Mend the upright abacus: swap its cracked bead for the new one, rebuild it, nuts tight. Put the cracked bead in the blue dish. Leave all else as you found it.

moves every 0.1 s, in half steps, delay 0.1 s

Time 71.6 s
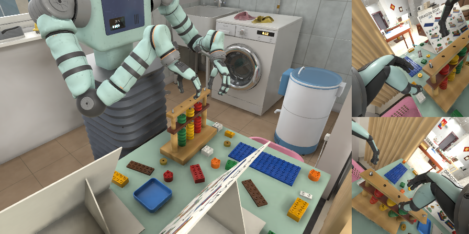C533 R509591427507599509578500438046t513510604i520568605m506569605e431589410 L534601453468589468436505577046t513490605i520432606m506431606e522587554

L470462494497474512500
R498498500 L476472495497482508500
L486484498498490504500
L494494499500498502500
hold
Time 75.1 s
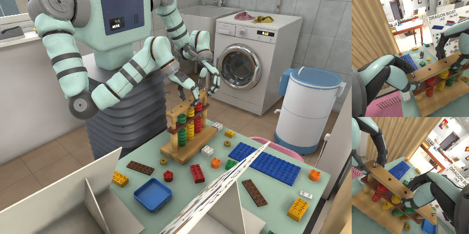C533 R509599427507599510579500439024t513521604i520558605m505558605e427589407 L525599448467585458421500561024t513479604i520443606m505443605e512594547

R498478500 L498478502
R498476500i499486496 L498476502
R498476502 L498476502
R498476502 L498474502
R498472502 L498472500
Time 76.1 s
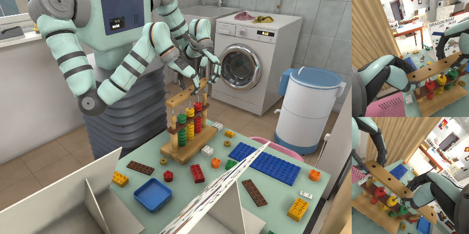C533 R509589427507599510579500439024t513521604i520557605m506557605e432589411 L525589448467585458421500561024t513480604i520443606m506443605e516593543

Lt501485496i499509498m499508498
Lt501500500i500501500m500501500
Lt500501500i500499500m500499500
Lt500501500i500498500m500498500
Lt500501500i500498500m500498500
Lt500502500i500497500m500497500
Lt500507499i500492499m500492499
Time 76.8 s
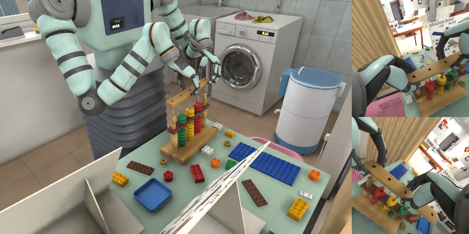C533 R509589427507599510579500439024t513521604i520557605m506557605e432589411 L525589448467585458421500561030t513483605i520440606m506440606e516593543

Lt500508500i500491500m500491500
Li500493500m499493500
Lt500503500i500497500
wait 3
L498496502t500499500
L500492504
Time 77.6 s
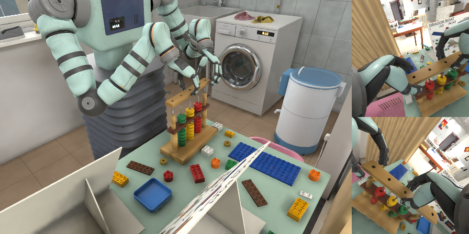C533 R509589427507599510579500439024t513521604i520557605m506557605e432589411 L525589448467585458421500561047t513491604i520432606m505431605e516593543

L501486506
L505478509
L508470513
R484498502e490502497 L508472513
R459500503500502500500e471512503
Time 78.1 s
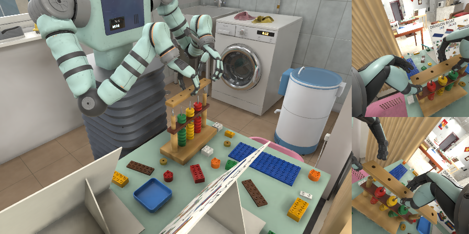C533 R508589427507599510579500439024t513521604i520557605m506557605e431589411 L527584450468585458421500561046t513490604i520432606m505431605e520591543

R435514504500504500500e445522505 L491502493502500496500
R421534506500504500500e420522498 L479518477509500493500
R421554506500506500500e405512484 L467534460516500488500
R429570503500506500500e404500474 L456548446520500484500
R441580503500506502500e411492471 L453554442522502483500
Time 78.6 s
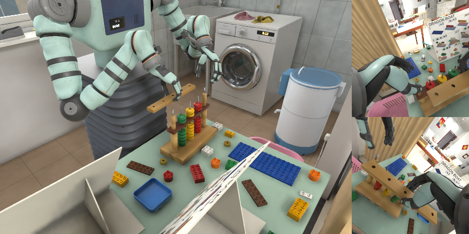C533 R492597428509599509577499436024t513521604i520557605m506557605e415593410 L523589446472589464421500561046t513490604i520432606m505431605e519592537

R453586502 L453554440522502483500
R459590503502504500500 L458546449520500484500
R461592505502504500500e443486487 L466536462516500488500e488498450
R465588506500504500500e457488491 L479520477509500491500e504492470
R471584505500504500500e470490494 L491506493
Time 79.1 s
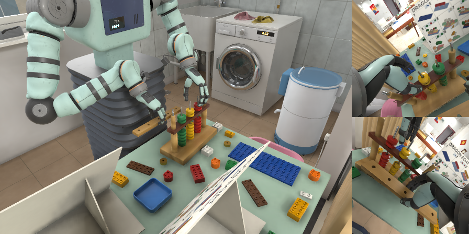C533 R479622429508599509574500432024t513521604i520557605m506557605e394590404 L512603431486597483421499562046t513490604i520432606m505431605e513593519

R482576502e482494498
R492568501e494500499
R496552502e502502500
R498532502e504502500
R500514502 L500496502
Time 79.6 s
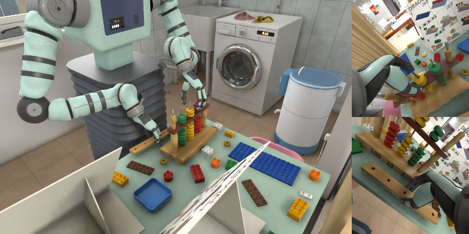C533 R475643429508599509572500431024t513521604i520557605m507557605e390589404 L511604430487598484421500562046t513490604i520432606m505431605e514593518

R500506502
hold
hold
hold
Rt504529489m498486496
hold
